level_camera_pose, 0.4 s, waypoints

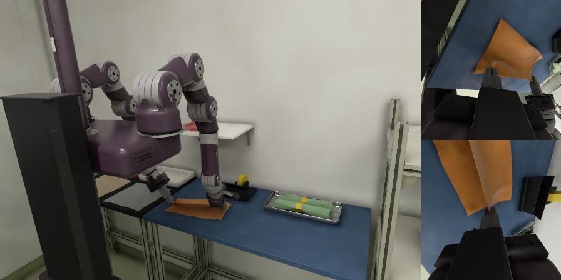R 16 613 1088, 19 84 51, 30 -54 79, 2. L -230 609 1180, 50 85 -15, 86 -50 2, 2. Base. Camera 1480, -2 27 96, 100 6 0
R504653522519584551530446579002 L442652545550585485586450502002 B500500500

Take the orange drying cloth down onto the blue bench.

R504654522519585550530447579001 L442653544549586485587450500000
